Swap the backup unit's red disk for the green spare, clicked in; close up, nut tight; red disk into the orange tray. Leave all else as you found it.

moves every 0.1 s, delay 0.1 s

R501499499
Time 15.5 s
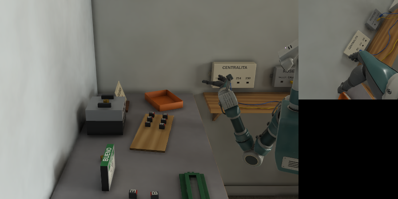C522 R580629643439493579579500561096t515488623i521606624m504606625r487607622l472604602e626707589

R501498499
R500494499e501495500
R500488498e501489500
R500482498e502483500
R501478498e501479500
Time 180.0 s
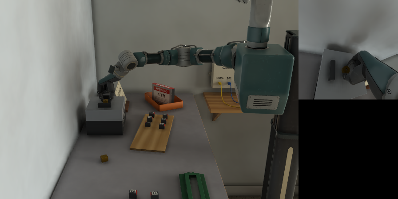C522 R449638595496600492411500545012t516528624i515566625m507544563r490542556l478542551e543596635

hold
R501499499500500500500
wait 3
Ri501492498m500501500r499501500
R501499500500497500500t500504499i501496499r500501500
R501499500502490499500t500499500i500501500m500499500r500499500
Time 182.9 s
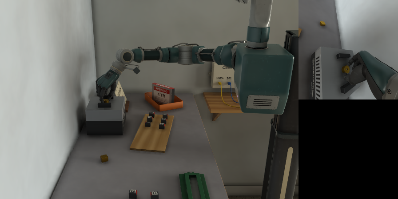C522 R448638595483597515436501423011t515529624i515567625m506543572r490540564l479539558e546595638

R502499498500514500500t502519494i503480493m500500497r500500497
R502499498500518500500m500500497l501500497
R501499498500520501500m500500497r500500497l500500498
R501499498500521501500i503480494m500500497l500500498
R501499498500521500500
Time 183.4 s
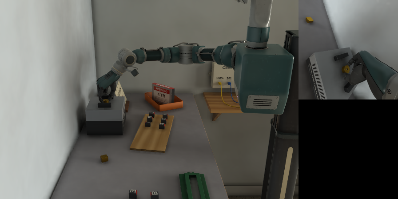C522 R448639595487597519418500443010t514530623i516566625m506544568r490540560l479539554e547594638

R501499498500521500500t504518495m500500497r500501498l500501498
R500499498501521500500e493496495
R500499498501520500500
R501499498500520500500t504519494m500501498r499501499l500501499
R501499498500521500500
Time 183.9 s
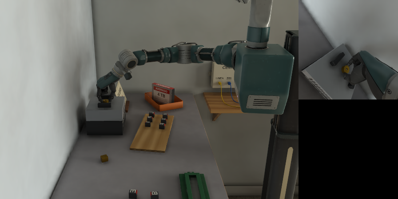C522 R449638595495597523403500477010t515530624i516566625m506544564r490541558l479540552e544593637

R501499499500521500500
R500499498501520500500m500501499r500501499l500501499
R500499498500520500500
R500499498500521500500
R500499499500521500500
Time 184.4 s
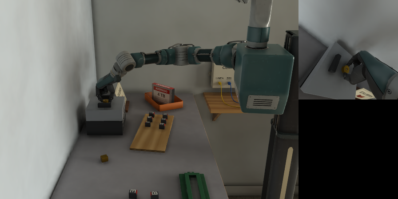C522 R449638595503597522401500513011t515530624i516566625m506545562r490542556l478542551e539594632

R500499499501520500500
R500499499501520500500
R500499499500521500500e487497485
R500499499500521500500
R500499499500520500500
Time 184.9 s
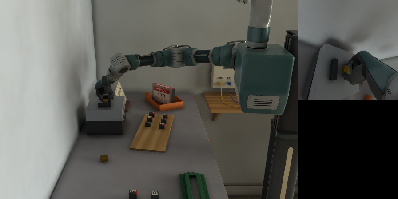C522 R449638595511597520412500548011t515530624i516566625m506545562r490542556l478542551e533594625

R500499499500520500500
R500499499500521500500
R500499499501519500500
R501499499501512500500t505520493r500501499
hold
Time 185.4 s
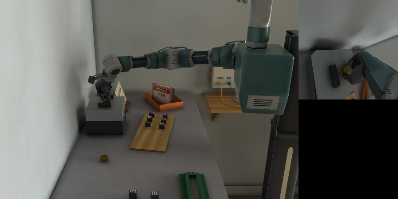C522 R449638595517597515434500575011t515530624i516566625m506545562r490542556l478542551e527594616

R501499500500501500500
hold
R500499499t503515496i501486496
Rt500505499i500495499
R501499499498498502500t499500500i500501500
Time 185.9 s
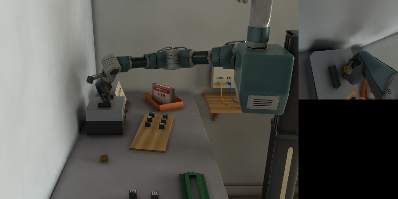C522 R449638595518597515436500576011t516529624i516566625m506545562r490543555l478542551e527594615

R502500502487489513500t500499500i501501500
R505501505475480525500t501499500i501502500
R506499505480466518500t501498500i500502500e552512555
R503498501496453504500t500495499i500505500m500499502r500499502l500499501e532498532
R498498495509445497500t499495500i499504500m500499505l501497503
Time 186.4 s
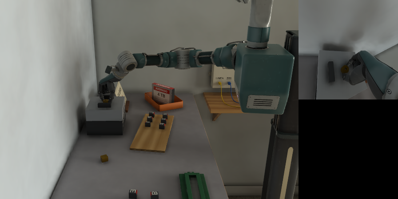C522 R449638596495600492413500549016t516526624i516569625m506545562r490543556l478542551e542599632

R498499495512445497500m500499506r500499505l500499504
R500499497512447500500i499501500m500500506r500499503l500499503
R502499499512449503500m500500506r500499507l501499506e505492506
R503499498511450505500m500500505r500499505l501499504
R503499498510450506500m500499504r500499505l501500504
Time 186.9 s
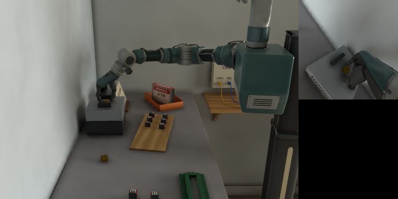C522 R449638595495599511409500458022t515521624i515572625m506544571r490541562l479539557e546595637

R503501498509452507500m500500502r500500502
R502500499507459508500m500500501
R502500499504469507500
R502500499502483504500
hold
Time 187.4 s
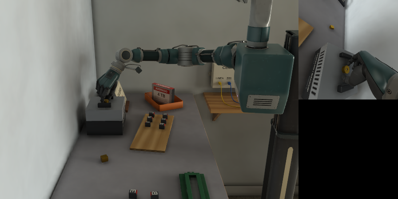C522 R449638595474596512458500409022t515521624i515572625m506544574r490541566l479539559e546597637

hold
Rt500501500
Rt500506500i500494500
Rt500512500i500489500
R501499499500501500500t500506500i500493500
Rt500505499i500495499m500500499
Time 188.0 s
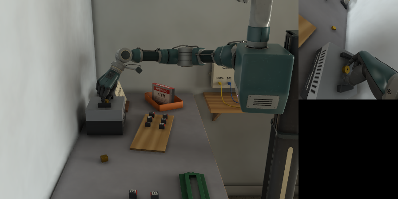C522 R449639595473596512459500409015t515526625i515568626m506544574r490541566l479539559e546597637

R501499499500502500500t501511496i502488496m500500497r500500497l500500498
R501499499501503500500t502519493i503481493
R501499499501507500500m500500497l501500497e501496502
R501499498500513500500t501517495i502482495m500500497r500500497
R501498498500518500500t500510498i501489498m500500497l501501498
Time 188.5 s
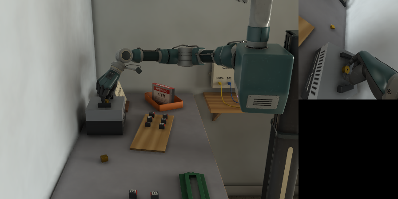C522 R448639595474596514454500411010t516529624i516566625m506544571r490540563l479539557e547596638

R501498498500520500500t501508498i501492498m500500497r500500497l500500498
R500499499500521500500m500500497r500500497l500500498
R500499499500521500500t502509498m500500497l500500498
R501499499501521500500t503510498i501490498m500500497r500501497l500501498
R501499499501521500500t503512497i501488497m500500497l500501498
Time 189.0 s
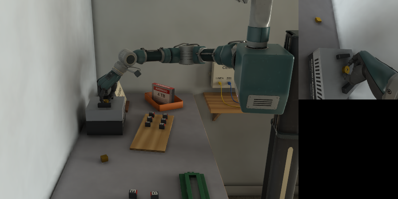C522 R449639595481596521427500431011t514529624i516566625m507544566r491540559l479540554e548595639

R501499499500521500500t504514496i501485496m500501498e495497497
R500499499500521501500t504516496i501483495m500501498r499501499l500501499
R500499499500521501500t505518495i502481494r499501499l500501499
R500499499500520500500t506520493i503480493
R501499500500516500500r500501499
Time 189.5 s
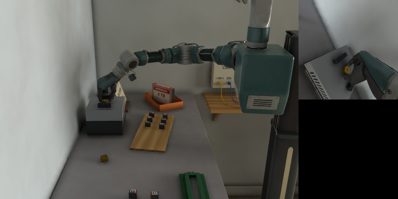C522 R449639594489596527408500462011t513529624i515566625m507545563r490542557l478541552e545594637

R501499499501511500500
R502499497501507500500
R502499496500506500500
R502499496500506500500
R501499496500508499500
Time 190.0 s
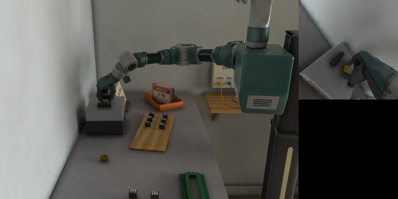C522 R449639595494596529402500481009t514531624i516565625m507545562r490543556l478542551e543595635

R501499497500512499500
R501498497500517500500
R501498496500520500500
R501498496500521500500t509519494e486497486
R501498495500520500500
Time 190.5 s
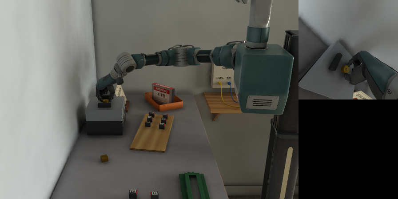C522 R449639596502595530400500506008t512531623i516564625m507545562r490543556l478542551e539595631

R500498494500520500500
R500498493499520500500
R500498493499520500500
R499498492500520500500t509517494i502486495
R498498492500519499500
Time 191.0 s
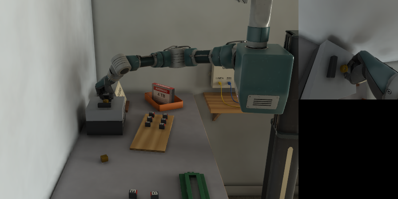C522 R449639597512596527409500541004t513533623i516561624m507545562r490543556l478542551e533595624

R498498491499512500500
R499498491499504500500t511518494i502485496
R499498492t506518494i503483494
hold
R501499498500500500500
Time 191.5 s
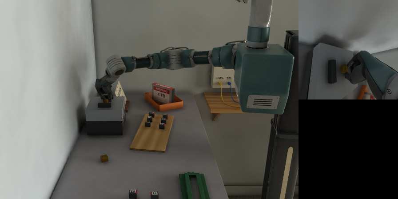C522 R449639597517595525418500558003t511534623i516560624m507545562r490543556l478542551e530595619

R501499498
hold
hold
hold
R498499490499498500500i502487495m500500501
R497498487496495501500t506504499i501495498m500499504r500499502l500499501
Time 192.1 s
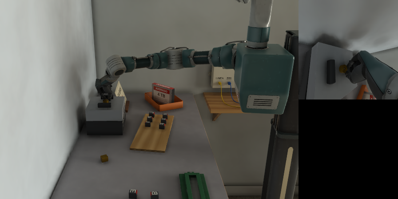C522 R450639598517595525419499559000t510539622i516556623m507545562r490543556l478542551e530595619

R498499490480487510500t505490502i499508501r500499503l500499503
R501499494466477518500t505483503i499514502m500500507r500499506l501498507
R503498497475465512500t508483502i500513501m500500505r500499505l501498507
R501497496495456503500t508488501i500511501e525498524
R499498495508451499500t502496500i500504500m500500502r500500502
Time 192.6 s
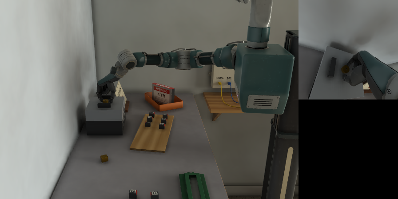C522 R449638595500600497403500525021t515522624i515572625m507544570r490541562l479539558e543600633

R500499497511450500500t499500500i499500500m500500504r500500502l500500501
R502500498511449503500i500498500r500500502
R503499499510450505500t499502500i500498500r500500502
R503500498510450507500
R503500498509452508500
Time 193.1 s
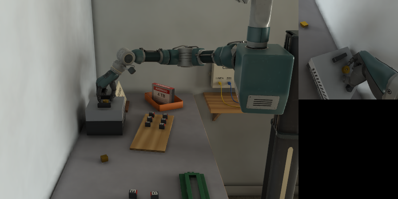C522 R449638595491599513419500441022t515521624i515573625m507544574r490541565l479539559e546598637

R503500498506460508500r500499501
R502500499504470506500
R502499499502483503500
R501499499
hold
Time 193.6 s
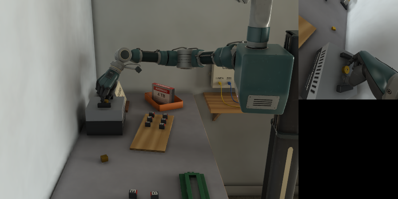C522 R448638595474596511461500408022t515521624i515572625m507544574r490540566l479539559e546600636

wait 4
R502499499
hold
hold
hold
R500500500t500505500i500495500
R500500500501501500500t500511500i500489500
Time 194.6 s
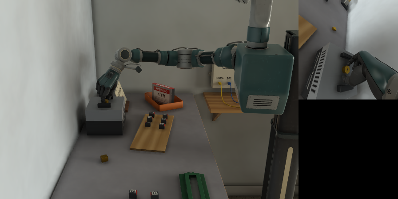C522 R449638595474596511460500408022t515521624i515572625m507544574r490540566l479539559e546600636

R500500499t500509500i500491500
R501500499500501500500t500503499i500495499r500500499
R501500500500501500500t501508497i502490496m500500497r500500497l500501498
R501500500500503500500t502516494i503483493l501500497
R501499499500508501500t501516495i503482494m500500497r500500497l501501497
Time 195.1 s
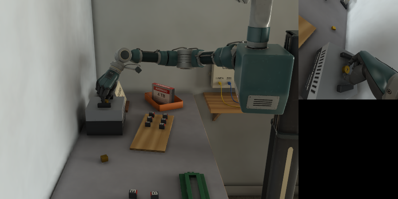C522 R448639595475596512459500409011t515529624i515567625m507544572r490540564l478539558e546600636

R501499499500513501500t501518495i503480494m500500497r500500497l501501498e505496505
R501499499500517500500m500500497r500500497l501500498
R501498499500520500500t503517495m500500497r500500497l500500498
R500499499501521500500m500500497r500500497l500500498
R500499500501521501500t506518494m500500497l500500498
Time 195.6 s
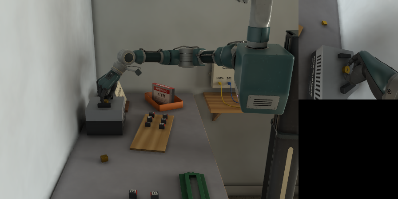C522 R449639594478596518436500423010t512530624i516566625m507544568r490540560l479540555e548598638

R500499500500516501500t507518494m500500497r500501498l500501498
R501499500500494500500
Rt508518494m500501498r499501498l500501498
hold
R503499497
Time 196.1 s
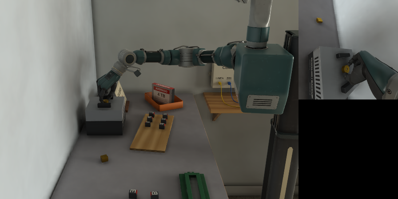C522 R448639595479596519432500427010t514531623i516566625m507545564r490541557l479541552e548598638

Rm500500499r500502499l500501499
R502499497500503499500
R502499497500511499500
R502499497500517500500
R502499497500520500500
R502499497500521500500t508517495r500501500
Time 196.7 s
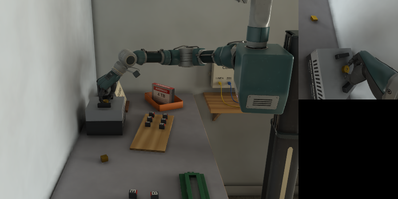C522 R448639595482596522423500436009t513531623i516566625m507545563r490542556l478542551e548598638

R502499497501522500500
R502499497501519500500t511517494
hold
R503499495500503500500
hold
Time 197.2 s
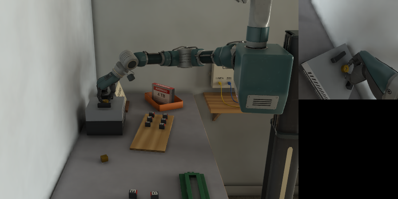C522 R448639596489596527407500463007t513533623i516565625m507545563r490543556l478542551e546598636

hold
R501499498500500500500
hold
hold
hold
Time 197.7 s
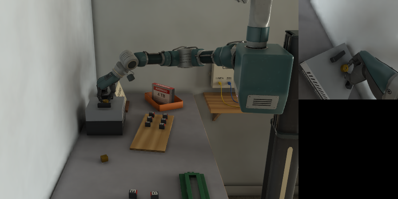C522 R448639597489596527407499463006t515533623i516564625m507545563r490543556l478542551e546598636

hold
R501499499500500500500
hold
Rt507517495i502482494
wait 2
R503499490t502510497i501489497
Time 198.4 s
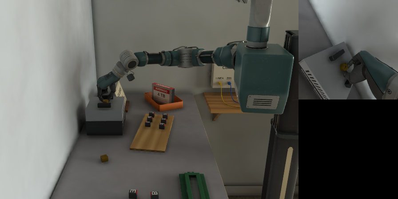C522 R448639598489596527407499464002t519536622i516561624m507545563r490543556l478542551e546598637

R504499486499498499500t501503499i501497499
Rt500499500i500500499
R503499488499499499500t501498499i500500499
Rt502498499
Rt503499499i501498499
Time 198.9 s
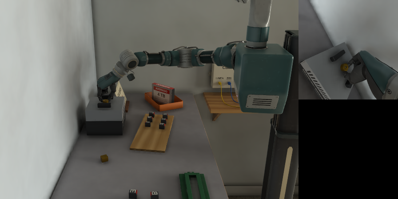C522 R448639597489596527407500464007t516533623i515566625m507545563r490543556l478542551e546598636

Rt502496500i501502500m500499502r500499502l500499501
Rt501490501i501508500m500499506r500497503l500498504
Rt499488501i500509500m500498507r500496505l501497504
Rt498491501m499499507r500499506l501498505
Rt498503500i500498500m499500506r500500507l501499506
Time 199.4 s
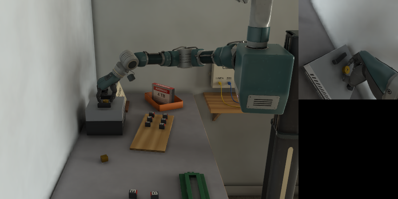C522 R449639594489596526407500463022t517521624i516574625m507543568r490540559l478540554e545598636

Rt499512500i500490500
R501499500500501500500t499513500i500489500
Rt499511500i500490500
R500499499500502500500t500500499i500499500
Rt501509497i502489497m500501499r500500498l500500498
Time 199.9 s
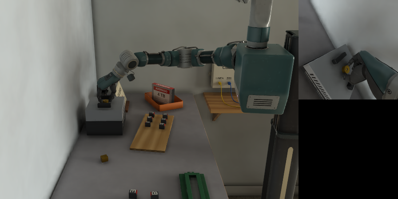C522 R449639595490596526407500464012t515529624i515568626m506543573r490540566l479539560e545598636

R501500499501501500500t502519493i503479493m500500497r500500497
R501499499501501500500t503525491i504475491l501500497
R501499499500502500500i503476491m500500497r500500497l501501497
R501499498500507500500t502525491i503474490m500500497r500500497
R501499498500513500500t502525491i503474490m500500497l501500498
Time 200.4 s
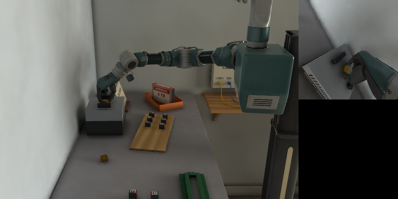C522 R448639595491596527406500466009t516530623i517566625m506543570r490540563l479539557e545598636

R500499498500517500500t501517494i503482494m500500497r500500497l500500498
R500499498500520500500t503510498i502490498m500500497l500500498
R500499498500521500500t504511497i501488497m500500497r500500497l500500498
R500499499501521500500t505512497m500500497r500501497l500501498
R501499499501521500500t506516495i501486496m500501498
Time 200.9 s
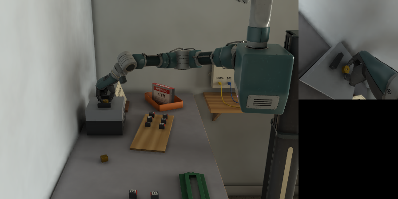C522 R448639595499596528400500495010t512529624i516566625m506543566r491540559l479540553e541599631

R501499498501519500500t507519494i502484495m500501498l500501499
R501498496500512500500t507520493i503482494m500501499r499501499l500501499
R500498496500505500500t507522492i503479492
Rt508524491i504477491r499502499l500501499
hold
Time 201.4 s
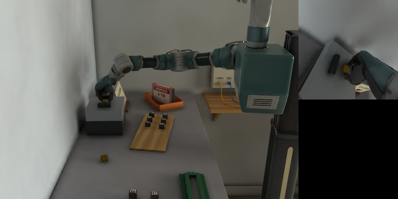C522 R449639596507596528402500522007t512532623i515564624m506545563r490542556l478541551e537600627

R501499498500500500500t509524491
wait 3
R500499495500499500500t508521492i502481493
R500498493500498500500t503509498i500492498
Rt500499500i501500500
R500496494i501501500
